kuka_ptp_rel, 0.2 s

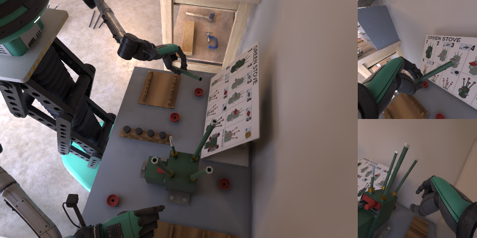R joints -7 17 28 75 111 -60 -88, 443 -366 230, 59 49 -64, 68 14 72, 20, tips 15 23 124, 15 71 125, 7 43 74, -10 40 66, -21 39 60. L joints 7 23 -49 108 -34 -89 116, 433 129 237, 48 -7 -87, -50 -84 -21, 9, tips 14 -33 124, 24 -57 126, 6 -58 125, -10 -42 56, -22 -41 52. Torso joints 446. Base. Camera 511 -445 883, -7 49 -87, 99 17 2

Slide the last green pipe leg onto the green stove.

R: PTP_REL {A1 0.04, A2 0.00, A3 0.03, A4 -0.15, A5 0.05, A6 -0.08, A7 -0.11}
R: GRIP(19.8)
L: PTP_REL {A1 4.30, A2 2.06, A3 -4.79, A4 1.98, A5 -7.08, A6 4.08, A7 -3.72}
L: GRIP(0.0)
